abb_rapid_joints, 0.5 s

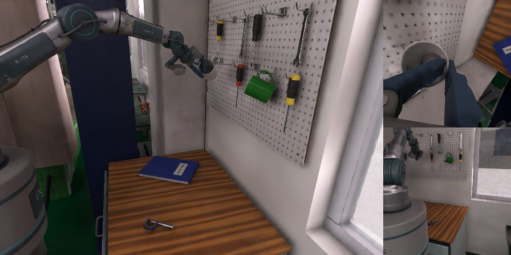R joints -13 52 51 4 27 -66, 918 218 595, 73 21 -65, -68 31 -67, 6. Torso joints 521. Camera 305 -793 757, 45 82 -35, 88 -48 1
MoveAbsJ [-13.3,52.2,50.8,4.0,27.2,-66.0], vmax, fine, tool0;
g_MoveTo 5.8;
Set_torso [521.1];

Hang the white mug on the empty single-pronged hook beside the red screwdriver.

MoveAbsJ [-12.7,58.5,42.8,2.0,26.7,-66.2], vmax, fine, tool0;
g_MoveTo 0.0;
